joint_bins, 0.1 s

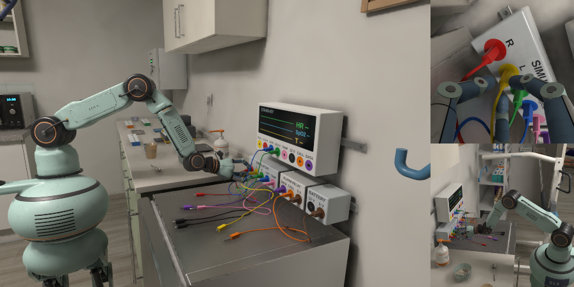R joints 111 62 93 150 49 -99, -236 -733 75, -1 -95 -31, -86 -15 48, 22, tips 0 -19 147, 16 9 146, -16 9 147. Torso joints 281. Base. Camera -1205 -197 483, 90 -36 -24, -37 -93 0

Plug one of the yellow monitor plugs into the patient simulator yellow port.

128 128 128 128 128 128 49 128 128 128 128 128 128 128 128 128 128 128 128 128
